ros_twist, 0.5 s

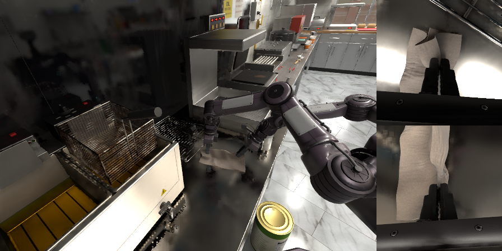R 509 279 41, 13 57 -81, 92 -37 -11, 3. L 570 432 45, -4 10 -99, 93 -37 -8, 3. Camera -156 626 720, 83 -11 -55, -18 -98 -7

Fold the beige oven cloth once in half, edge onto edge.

right_twist: {linear: {x: -0.042, y: 0.014, z: -0.020}, angular: {x: -0.05, y: -0.08, z: 0.00}}
right_gripper: {position: 0.005}
left_twist: {linear: {x: -0.045, y: 0.014, z: -0.022}, angular: {x: -0.05, y: -0.12, z: 0.00}}
left_gripper: {position: 0.000}
